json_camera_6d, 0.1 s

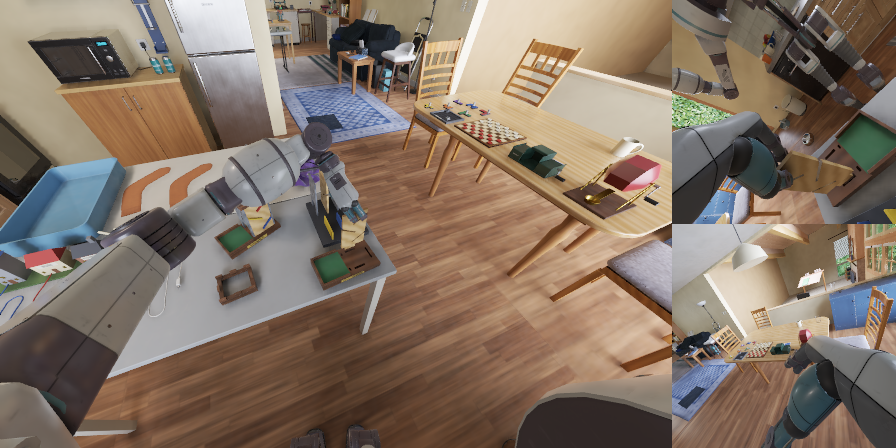R 570 -108 262, -37 -11 92, 90 -29 32, 119, tips 21 -14 152, 30 130 154, 6 130 155. L 59 -31 720, 40 49 77, -41 -65 64, 3, tips 21 -47 153, 30 -69 154, 6 -70 154. Base. Head -4 48. Camera 731, 0 -66 -75
{"right": {"position": [0.570, -0.108, 0.262], "rotation": [-0.231, -0.950, -0.210, 0.901, -0.290, 0.323], "gripper": 0.119, "thumb": [0.021, -0.014, 0.152], "index": [0.030, 0.130, 0.154], "middle": [0.006, 0.130, 0.155]}, "left": {"position": [0.059, -0.031, 0.720], "rotation": [-0.817, 0.573, 0.060, -0.412, -0.654, 0.635], "gripper": 0.003, "thumb": [0.021, -0.047, 0.153], "index": [0.030, -0.069, 0.154], "middle": [0.006, -0.070, 0.154]}, "base": [0.000, 0.000, 0.000], "head": [-0.076, 0.843]}

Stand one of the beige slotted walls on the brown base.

{"right": {"position": [0.570, -0.108, 0.261], "rotation": [-0.231, -0.950, -0.210, 0.901, -0.290, 0.323], "gripper": 0.119, "thumb": [0.021, -0.014, 0.152], "index": [0.030, 0.130, 0.154], "middle": [0.006, 0.130, 0.155]}, "left": {"position": [0.060, -0.028, 0.724], "rotation": [-0.812, 0.581, 0.061, -0.415, -0.647, 0.639], "gripper": 0.000, "thumb": [0.023, -0.065, 0.147], "index": [0.029, -0.057, 0.151], "middle": [0.007, -0.064, 0.151]}, "base": [0.000, 0.000, 0.000], "head": [-0.076, 0.843]}
